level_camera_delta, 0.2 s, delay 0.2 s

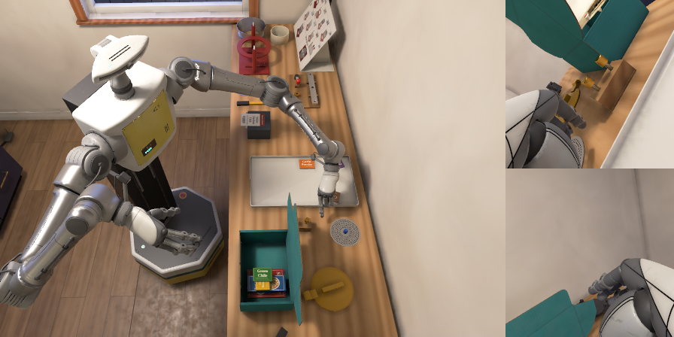R -177 861 393, 71 62 34, 52 -14 -84, 104, tips 9 -10 133, 25 112 135, 7 113 135, -11 113 131. L 305 1299 685, 18 94 -31, 38 22 90, 75, tips 9 12 132, 16 -112 134, 7 -47 80, -11 -43 71. Base. Camera 2194, 0 83 55, 100 0 0

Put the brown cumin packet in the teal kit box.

R501500500500500500500 L461503514499500501497t500497501i500500500m500500500r500500500 B500500500
